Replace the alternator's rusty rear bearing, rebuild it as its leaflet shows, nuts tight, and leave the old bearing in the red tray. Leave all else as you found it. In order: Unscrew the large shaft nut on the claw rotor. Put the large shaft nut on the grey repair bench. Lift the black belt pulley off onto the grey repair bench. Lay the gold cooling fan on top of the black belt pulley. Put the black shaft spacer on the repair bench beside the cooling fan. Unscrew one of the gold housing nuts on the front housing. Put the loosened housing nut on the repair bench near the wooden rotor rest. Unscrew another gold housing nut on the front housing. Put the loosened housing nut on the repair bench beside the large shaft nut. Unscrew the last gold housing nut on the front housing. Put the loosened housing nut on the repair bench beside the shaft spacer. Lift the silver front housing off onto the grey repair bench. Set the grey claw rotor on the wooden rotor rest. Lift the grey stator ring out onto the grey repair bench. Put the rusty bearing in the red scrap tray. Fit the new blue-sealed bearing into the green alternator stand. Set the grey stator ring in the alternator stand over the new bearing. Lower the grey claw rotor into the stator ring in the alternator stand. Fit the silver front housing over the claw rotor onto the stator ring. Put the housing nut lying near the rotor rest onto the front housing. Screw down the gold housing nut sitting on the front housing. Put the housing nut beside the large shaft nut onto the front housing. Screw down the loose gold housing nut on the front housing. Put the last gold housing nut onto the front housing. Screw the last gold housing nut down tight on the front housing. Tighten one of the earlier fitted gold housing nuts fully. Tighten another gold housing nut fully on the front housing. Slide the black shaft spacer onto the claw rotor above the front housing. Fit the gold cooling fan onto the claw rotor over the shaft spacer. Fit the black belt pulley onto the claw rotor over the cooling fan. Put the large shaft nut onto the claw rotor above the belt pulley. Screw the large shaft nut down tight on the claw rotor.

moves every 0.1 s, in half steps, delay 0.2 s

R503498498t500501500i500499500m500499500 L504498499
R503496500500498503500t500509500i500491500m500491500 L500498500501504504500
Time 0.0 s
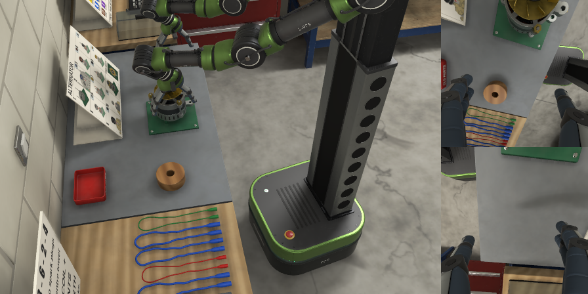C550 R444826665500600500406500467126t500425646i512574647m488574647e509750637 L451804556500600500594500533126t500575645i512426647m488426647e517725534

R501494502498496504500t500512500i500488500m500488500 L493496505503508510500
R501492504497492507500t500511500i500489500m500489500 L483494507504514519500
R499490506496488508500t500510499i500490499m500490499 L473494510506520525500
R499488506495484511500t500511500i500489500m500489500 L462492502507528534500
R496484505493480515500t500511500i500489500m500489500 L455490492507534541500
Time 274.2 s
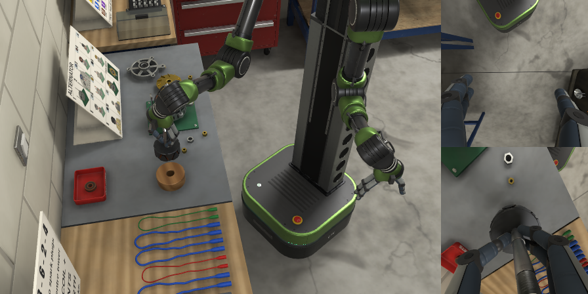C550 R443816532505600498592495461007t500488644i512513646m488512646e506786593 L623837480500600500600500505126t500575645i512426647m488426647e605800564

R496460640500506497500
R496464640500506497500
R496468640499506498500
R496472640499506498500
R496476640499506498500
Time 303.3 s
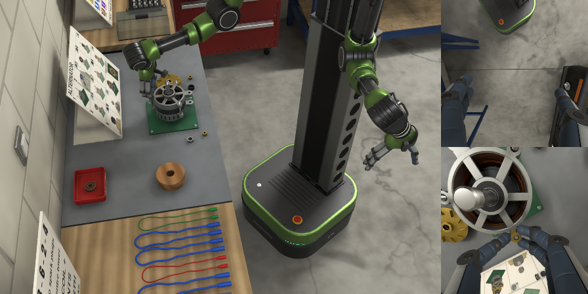C550 R424827598499600495484495401011t500485645i512514646m488512646e499753618 L623798480500600500600500505126t500575645i512426647m488426647e605761564

R498498501501358502500t500494500m500508499
R498496501501358502500i500503500m500505500
R498496501500358503500t500499500m500501500
R500498500500358503500
R500498500500362503500
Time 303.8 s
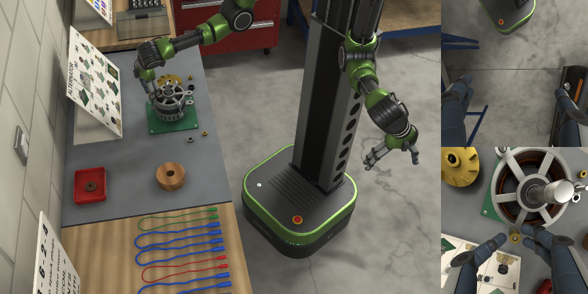C550 R424827597505600496575494435024t500478645i512519646m488520646e512758624 L623798480500600500600500505126t500575645i512426647m488426647e605761564

R499498498500366503500t500499500
R496496501500396503500t500503501i500496501m500496501
R497498502500440503500
R497498502500476503500t500504500i500496500m500495500
Rt500505500i500494500m500494500
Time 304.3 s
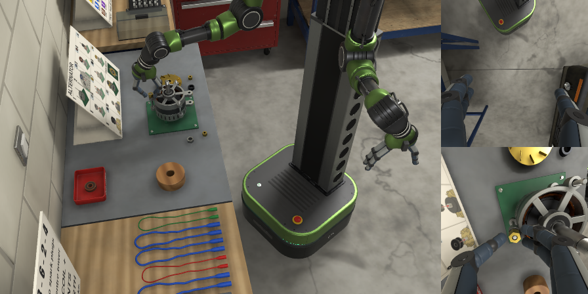C550 R423827597505600501599494513019t500480646i512517647m488517647e518760629 L623798480500600500600500505126t500575645i512426647m488426647e605761563

R501500502500524500500t500505500i500494500m500494500
R502498503500566500500t500505500i500499500m500494500
R502498503500604500500t500505500i500501499m500500499
R501498504500626500500t500503499i500496499m500497499
R501500504501636502500t500508496i500491497m500493497
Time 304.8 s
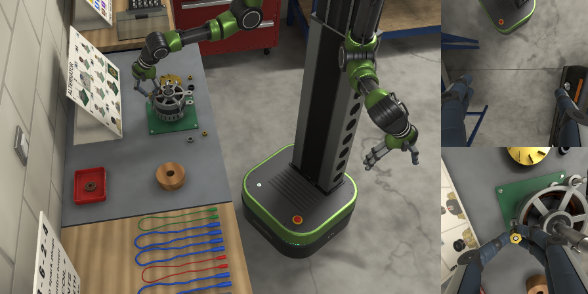C550 R423827597506600499599494486010t500485646i512514647m488512647e517760628 L623798480500600500600500505126t500575645i512426647m488426647e605761563

R503500505501642502500t500512494i500487496m500489496
R503498505501642502500t500514493i500487495m500488495
R502498503501642502500t500513494i500490496
R504496502503642500500
R504496502502642499500
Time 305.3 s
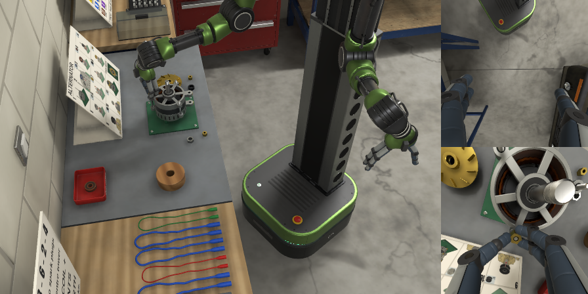C550 R424828598502600494540494409006t500487645i512510646m488511647e507757621 L623798480500600500600500505126t500575645i512426647m488426647e605761564

R504496502502622499500t500507497i500495498m500494498
R504496502502576499500t500501500i500499500m500499500
Rt500499500i500501500m500501500
Rt500497500i500502500m500502500
R501498502t500496499i500503499m500503499
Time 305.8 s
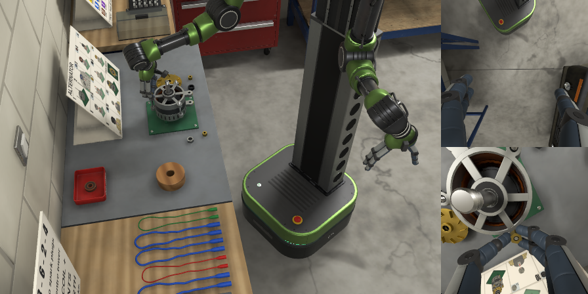C550 R424827598498600496468495405009t500486645i512511647m488512647e497752618 L623798480500600500600500505126t500575645i512426647m488426647e605761564

Rt500494500i500508499m500507499
Rt500496500i500508499m500507499
Rt500497501i500508500m500506500
R501500502500496500500i500503501m500502501
R500500500500460500500i500500501
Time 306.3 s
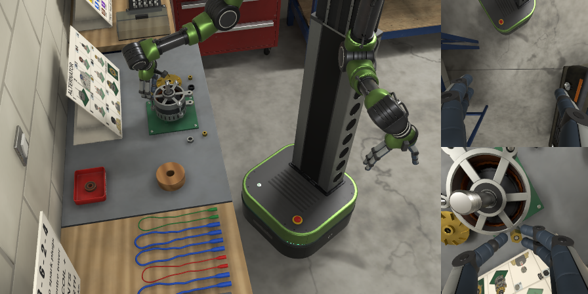C550 R424827598498600496467495406022t500480645i512520646m488520646e496752618 L623798480500600500600500505126t500575645i512426647m488426647e605761564

R500498500500414500500m500499500
R499498498500378500500
R500496500500364500500i500499500
R500498500500360500500
R500498500500358503500
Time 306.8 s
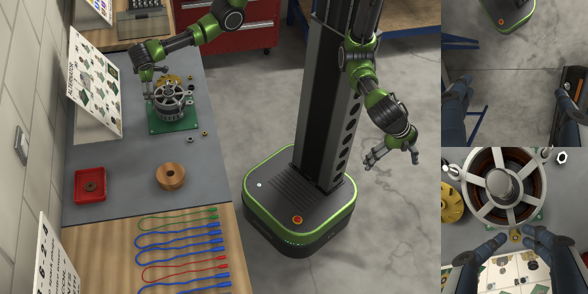C550 R424827597502600495526495403023t500479645i512520647m488520647e504755620 L623798480500600500600500505126t500575645i512426647m488426647e605761564

R498498501500358503500
R500498500500360503500
R500498500500364503500
R500498500500368503500t500502500i500498500m500498500
R497498502500400503500t500505500i500495500m500495500
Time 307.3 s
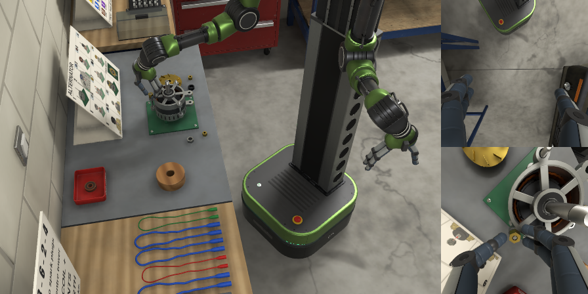C550 R424828597506600498596494473023t500479645i512520647m488520647e516760627 L623798480500600500600500505126t500575645i512426647m488426647e605761564

R497498502500440503500i500495500
R497498502500476503500t500505500i500495500m500495500
Rt500505500i500494500m500495500
Rt500505500i500499500m500495500
R501498502500502500500t500505500m500499500
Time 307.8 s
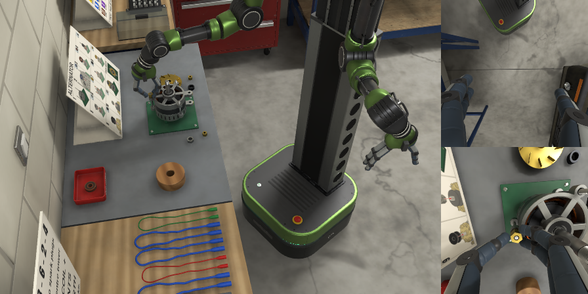C550 R423827597505600501598495517012t500486645i512515647m488514647e518761629 L623798480500600500600500505126t500575645i512426647m488426647e605761563

R501500502500532500500t500504498i500495498m500497498
R502500503500572500500t500508496i500490497m500493497
R503500505500608500500t500509495i500490496m500491496
R503498505500628500500i500491497m500492497
R502498503501638502500t500511495m500492497
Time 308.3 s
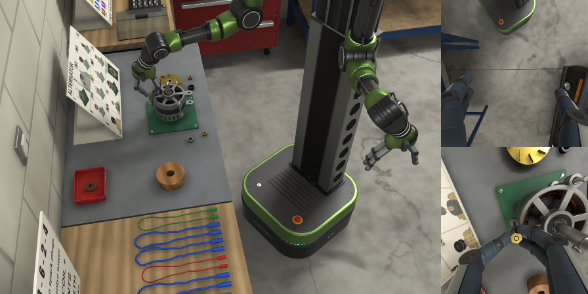C550 R423828597506600499599494485007t500487645i512512646m488512646e517760628 L623798480500600500600500505126t500575645i512426647m488426647e605761563

R502498503501642502500t500512495i500492497m500491497
R504496502503642500500t500514494m500490496
R504496502503644500500i500491496
R504498502502644499500
R506496501502642499500
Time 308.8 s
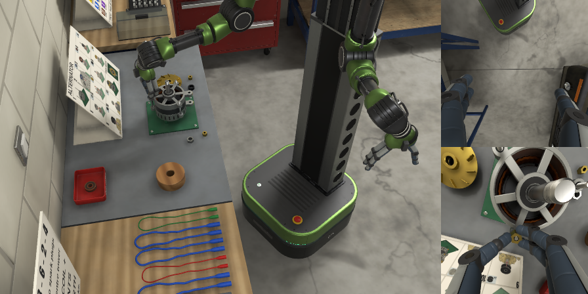C550 R424828598502600495539494408006t500488645i512511646m488511646e506756621 L623798480500600500600500505126t500575645i512426647m488426647e605761564

R504496502502616499500t500507497i500496498m500495498
R503496500502572499500t500501500i500500501m500500501
R500496500500508497500t500498500i500501500m500501500
R499496498499442498500t500497500i500502500m500502500
R497498500499394498500t500496499i500504499m500504499
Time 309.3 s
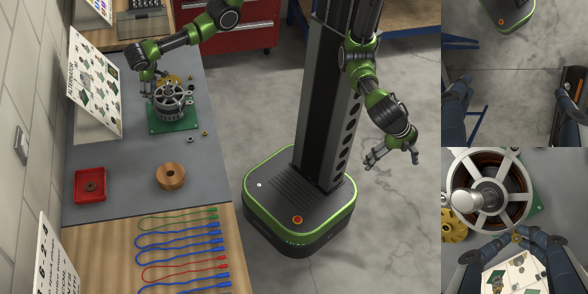C550 R424828598498600496470495405009t500486645i512512647m488513647e497752618 L623798480500600500600500505126t500575645i512426647m488426647e605761564

R498498501500368500500t500495500i500507500m500506500
R500498500500360500500t500495500m500506500
R501498502501358502500
R500498500501358502500m500502500
R501500502500358503500
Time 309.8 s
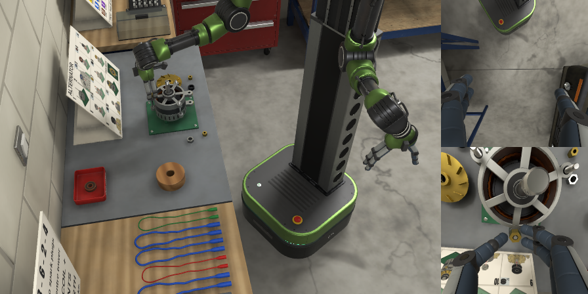C550 R423827597504600495556494417022t500480645i512519647m488519646e508757622 L623798480500600500600500505126t500575645i512426647m488426647e605761564

R500500500500362503500
R500498500500366503500
R497498500500386503500t500504500i500495500m500496500
R497498502500426503500
Ri500495500m500496500
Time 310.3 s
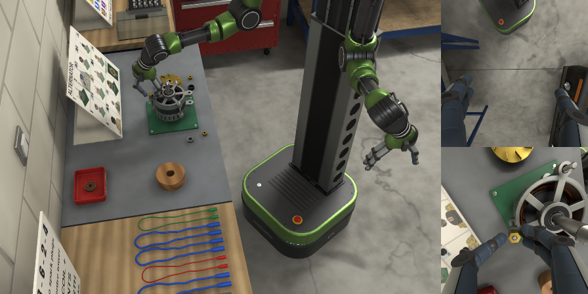C550 R423828597506600500600494501022t500480645i512519647m488519646e518760628 L623798480500600500600500505126t500575645i512426647m488426647e605761563

R500498500498488501500t500504500i500495500m500496500
R501498502498512501500i500495500m500496501
R502498503500554500500t500504501i500500499m500496501
R502500503500594500500t500504500i500500499m500495500
R502500503500622500500t500501500i500498499m500498499
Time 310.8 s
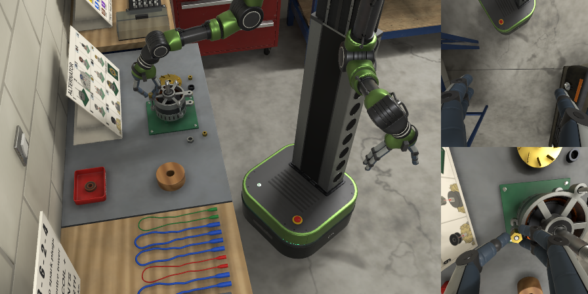C550 R423827597505600500600495507011t500485645i512514647m488514647e518760629 L623798480500600500600500505126t500575645i512426647m488426647e605761563

R501500504501634502500t500506497i500493499m500496498
R503500505501640502500t500510495i500490497m500493496
R503498505501642502500t500511495i500491497m500493497
R503498505503642500500t500512495i500490497m500492497
R504498502502642499500t500513494i500489496m500492497
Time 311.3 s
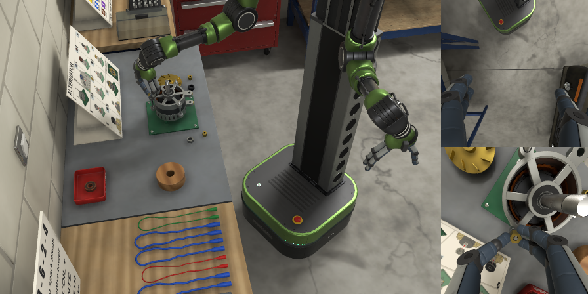C550 R423828597503600495563494423009t500486645i512512646m488511646e510758623 L623798480500600500600500505126t500575645i512426647m488426647e605761563

R504496502502642499500
R504496502502632499500t500509497i500492497m500494498
R504496502502590499500t500502499i500498499m500499499
R502496503502546499500t500499500i500501500m500501500
Rt500497500i500502500m500502500
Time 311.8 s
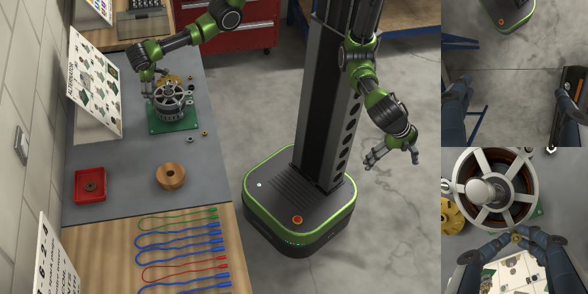C550 R424828598499600495473495404009t500486645i512513647m488511646e497752618 L623798480500600500600500505126t500575645i512426647m488426647e605761564

Rt500497500i500503500m500503500
Rt500495500i500505500m500505500
Ri500505500m500506500
hold
Ri500501499
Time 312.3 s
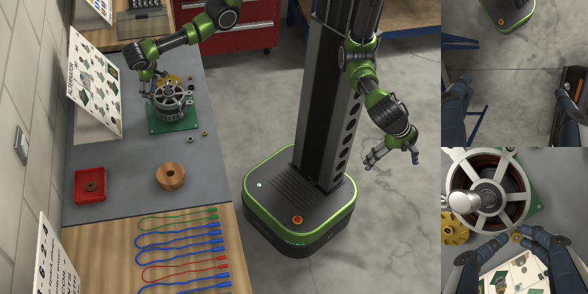C550 R424828598499600496467495406020t500481645i512518647m488517646e496752618 L623798480500600500600500505126t500575645i512426647m488426647e605761564

R502498499500470500500
R500498497498426501500t500500501
R499500498498388501500
R500498500501368502500
R500498500501360502500
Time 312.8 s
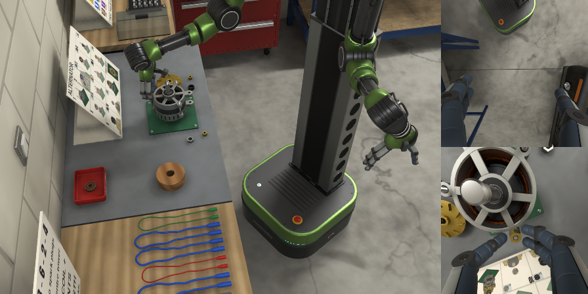C550 R424828597500600494500494400023t500480645i512519646m488520647e500754619 L623798480500600500600500505126t500575645i512426647m488426647e605761564

R500498500501358502500
R500498500501358502500
R498498501501360502500
R498498501500362503500
R500498500500366503500
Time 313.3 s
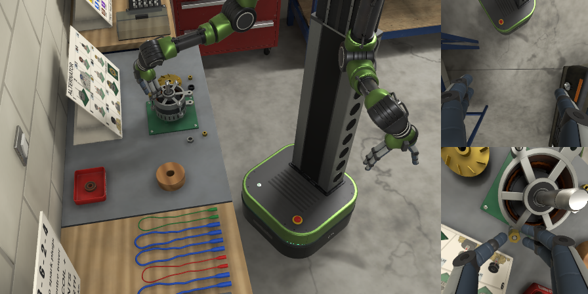C550 R424828597506600498586494449022t500480646i512519646m488520647e513759625 L623798480500600500600500505126t500575645i512426647m488426647e605761564

R500498500500388503500t500506500i500496501m500495500
R498498501500428503500
R497498502t500506500i500495500m500495500
R498498501498492501500t500506500i500494500m500495500
Rt500504500i500494500m500495500
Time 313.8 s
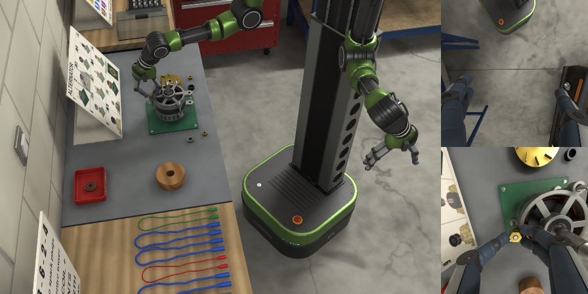C550 R423827597505600501598495517013t500485646i512516647m488515647e518760629 L623798480500600500600500505126t500575645i512426647m488426647e605761563

Rt500500499i500499499m500495500
R502500503500518500500t500504498i500496498m500498499
R502500503500558500500t500510496i500492497m500495498
R502500503500596500500t500514494i500490496m500493496
R503500505500624500500t500513495i500491497m500494497
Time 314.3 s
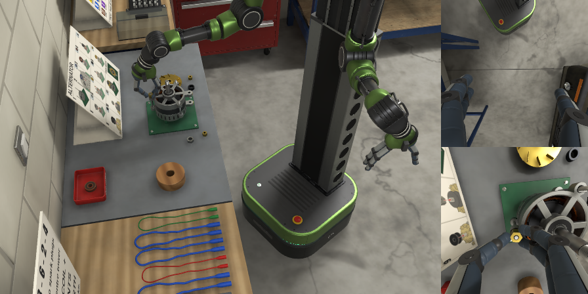C550 R423828597505600500600495506010t500486646i512514647m488512647e518760628 L623798480500600500600500505126t500575645i512426647m488426647e605761563

R503498505501636502500t500514494i500490496m500494497
R505498507503642500500t500515494i500489496m500493497
R505498504503644500500t500516493m500492497
R505498504503644500500
R507498503502644499500t500515494
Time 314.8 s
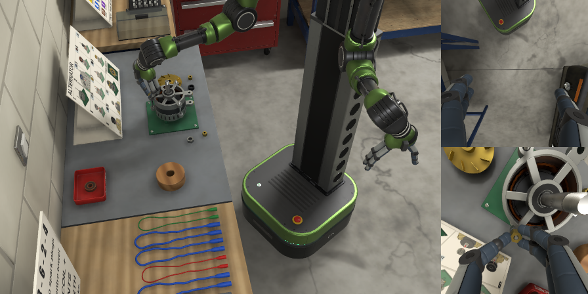C550 R423828597503600495562494422008t500488645i512514647m488511646e510758623 L623798480500600500600500505126t500575645i512426647m488426647e605761564

R507498503502642499500i500488496
R507498500502628499500t500510496i500492497m500495498
R506498501502586499500t500502499i500498499m500499499
R504498499502530499500t500499500i500501500m500501500
R502498499500460497500t500498500i500502500m500502500
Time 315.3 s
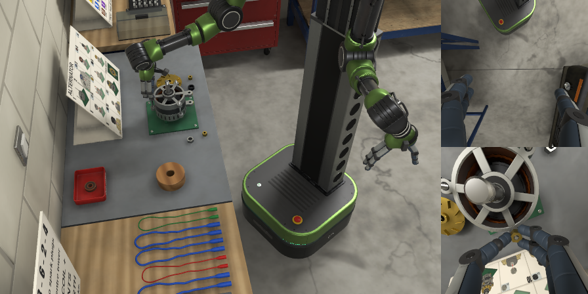C550 R424828598498600495473495404009t500487645i512514647m488512646e497752618 L623798480500600500600500505126t500575645i512426647m488426647e605761564

R500498497499406498500t500497500i500503500m500503500 L503500500
R500498500500374500500t500494500i500505500m500506500
R500498500500362500500t500494500i500504500
R498498501501360502500
R500498500501358502500t500499500m500502501
